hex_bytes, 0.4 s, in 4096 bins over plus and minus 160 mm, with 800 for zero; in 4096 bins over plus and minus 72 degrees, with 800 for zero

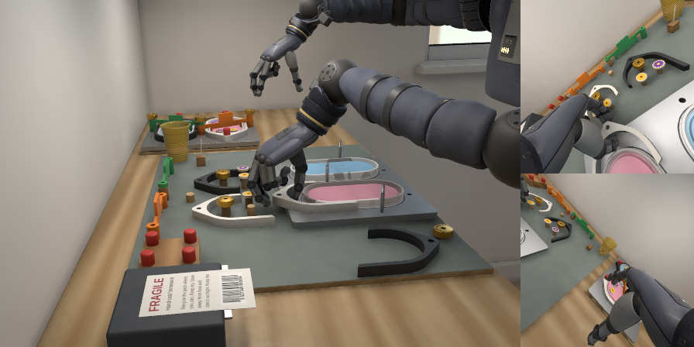R 40 214 1249, 0 100 -1, -93 0 -35, 96, tips 15 -11 123, 24 104 125, 7 104 125, -10 40 66, -21 39 59. L 25 323 799, 2 100 1, 100 -2 8, 34, tips 15 -22 124, 24 -71 125, 6 -71 126, -10 -40 66, -22 -39 59. Base. Camera 360, -1 33 94, 100 3 0

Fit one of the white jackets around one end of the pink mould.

8008008008008008000008008008008008008008008008008008008008008008008097FB7BB6AE8007F1A34800800800800800800800800800800800800800800800800800800
